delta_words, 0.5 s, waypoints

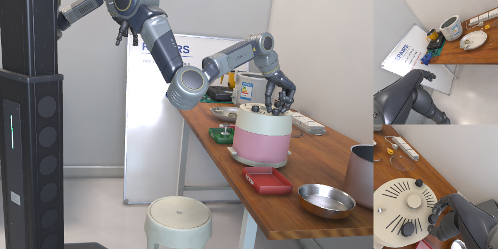R 321 248 1137, -1 100 1, 92 0 38, 32, tips 15 24 124, 24 70 125, 6 70 125, -10 40 62, -21 39 56. L -265 112 1634, 0 100 0, -55 0 -83, 96, tips 15 12 123, 23 -106 124, 6 -106 125, -10 -40 66, -21 -39 60. Base. Camera 460, 2 28 96, 100 -9 0

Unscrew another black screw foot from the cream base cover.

R right 1 down 3 away 2 tipnear 1 cw 56 close 1t500500500i501500500m500499500r500500502l500500503 L right 0t500500500i500500500m500500500r500501500l500500500
